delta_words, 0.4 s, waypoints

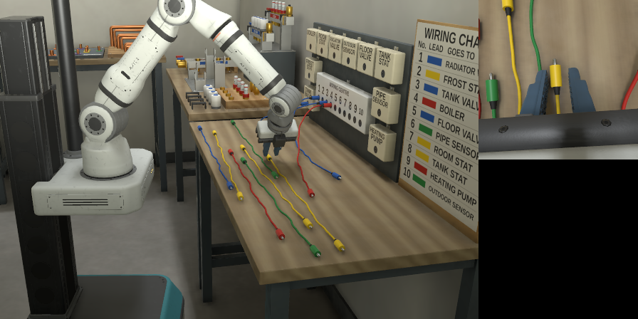R 97 496 1471, -12 82 56, 98 0 21, 23. Base. Camera 526, 0 33 94, 100 0 0

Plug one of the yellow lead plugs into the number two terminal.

R down 12 tipaway 0 B500500500
